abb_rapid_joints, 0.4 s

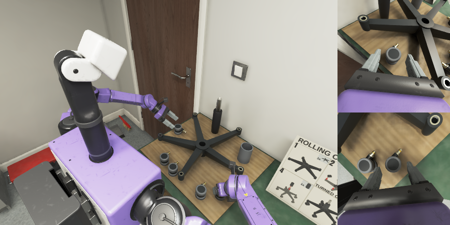R joints 114 87 43 134 59 53 -11, 410 -243 87, 32 34 -88, 73 -69 0, 70. L joints 85 57 69 82 139 41 -91, 606 220 88, 34 -71 -61, -90 -43 0, 70. Torso joints 746. Base. Camera -94 -414 904, 57 55 -62, 68 -74 -3
T_ROB_R: MoveAbsJ [114.0,86.9,43.4,134.0,59.5,52.5,-11.0], vmax, fine, tool0;
T_ROB_R: g_MoveTo 70.0;
T_ROB_L: MoveAbsJ [85.3,56.9,69.1,82.4,139.3,41.1,-90.9], vmax, fine, tool0;
T_ROB_L: g_MoveTo 70.0;
Set_torso [746.1];
Set_base [0.0,0.0,0.0];

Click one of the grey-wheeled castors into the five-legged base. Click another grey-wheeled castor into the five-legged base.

T_ROB_R: MoveAbsJ [108.5,78.6,41.3,129.6,55.0,42.8,0.6], vmax, fine, tool0;
T_ROB_L: MoveAbsJ [79.7,52.7,70.4,79.6,142.0,33.9,-89.2], vmax, fine, tool0;
